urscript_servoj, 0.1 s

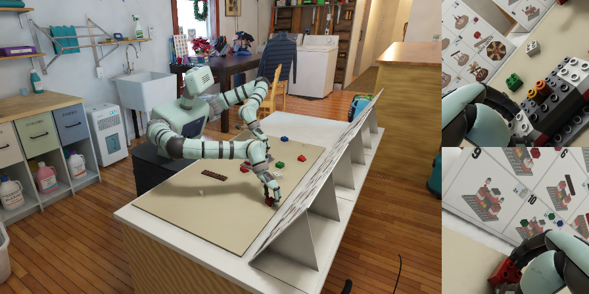R joints 109 58 -82 74 89 -84 95, 743 -248 828, 0 0 -100, 91 -41 0, 25, tips 13 19 104, 20 58 105, 5 57 105. L joints 131 64 -99 126 88 -78 115, 534 80 851, 1 -2 -100, -99 12 -1, 25, tips 12 -20 104, 18 -58 105, 5 -58 104. Torso joints 82. Base. Camera 1092 -1085 1459, -52 75 -41, 83 56 -2
servoj([1.8945, 1.0202, -1.4299, 1.2946, 1.5492, -1.4680, 1.6577]) # right
rq_move(175) # right
set_thumb([0.013, 0.019, 0.104]) # right
set_index([0.020, 0.058, 0.105]) # right
set_middle([0.005, 0.057, 0.105]) # right
servoj([2.2853, 1.1122, -1.7238, 2.2000, 1.5394, -1.3607, 2.0016]) # left
rq_move(175) # left
set_thumb([0.012, -0.020, 0.104]) # left
set_index([0.018, -0.058, 0.105]) # left
set_middle([0.005, -0.058, 0.104]) # left
set_torso([0.082])
set_base([0.000, 0.000, 0.0000])

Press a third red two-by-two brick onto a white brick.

servoj([1.9317, 1.0364, -1.4175, 1.3257, 1.5898, -1.5206, 1.6702]) # right
rq_move(221) # right
set_thumb([0.016, 0.051, 0.091]) # right
set_index([0.018, 0.041, 0.100]) # right
set_middle([0.004, 0.040, 0.098]) # right
servoj([2.2915, 1.1130, -1.7226, 2.1985, 1.5550, -1.3629, 1.9955]) # left
rq_move(219) # left
set_thumb([0.013, -0.029, 0.102]) # left
set_index([0.018, -0.054, 0.104]) # left
set_middle([0.005, -0.054, 0.103]) # left
set_torso([0.081])
set_base([0.000, 0.000, -0.0001])
